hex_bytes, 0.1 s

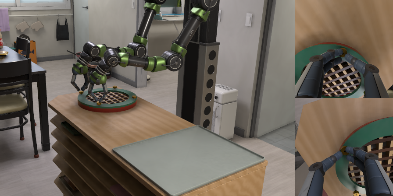R -369 615 1965, 0 100 -1, 89 0 45, 8, tips 0 -12 145, 12 12 146, -12 13 146. L -242 615 1785, 0 100 0, -100 0 -3, 5, tips 0 11 144, 12 -11 145, -12 -12 145. Base. Camera 1527, 1 32 95, 100 -3 0

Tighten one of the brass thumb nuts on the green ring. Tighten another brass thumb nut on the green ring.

8087FD8307FD7FF874EB98008008008008008008008008007FE80382E7F681B87BF3580085481F8007D38128007DC813800800800
